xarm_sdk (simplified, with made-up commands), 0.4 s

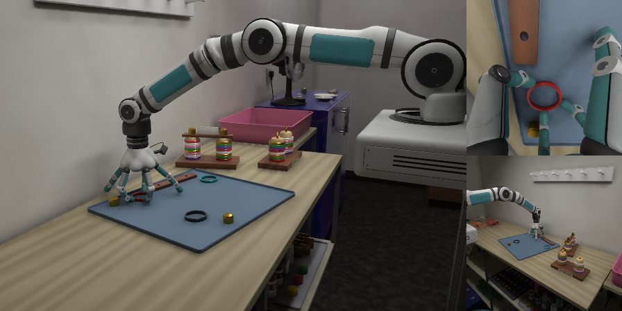R 775 77 10, 1 -1 -100, -44 90 -1, 56, tips 0 -36 139, 107 -35 134, 21 29 137, -21 28 137, -107 -35 134. Base. Camera 36 965 443, 43 -86 -27, -89 -45 0
arm.set_servo_cartesian([775.1, 76.7, 10.1, -179.2, 0.0, -153.8])
arm.set_gripper_position(299)
arm.move_thumb(0.0, -36.1, 138.5)
arm.move_index(106.6, -34.7, 134.2)
arm.move_middle(21.0, 29.0, 137.4)
arm.move_ring(-21.1, 28.5, 137.5)
arm.move_little(-107.4, -35.0, 133.8)
base.move(0.0, 0.0, 0.0)

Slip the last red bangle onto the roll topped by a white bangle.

arm.set_servo_cartesian([769.4, 63.3, 67.4, -179.4, -0.1, -153.7])
arm.set_gripper_position(213)
arm.move_thumb(0.0, -32.2, 135.9)
arm.move_index(101.3, -32.8, 138.2)
arm.move_middle(19.0, 26.0, 134.4)
arm.move_ring(-19.1, 26.4, 134.5)
arm.move_little(-101.0, -32.9, 138.1)
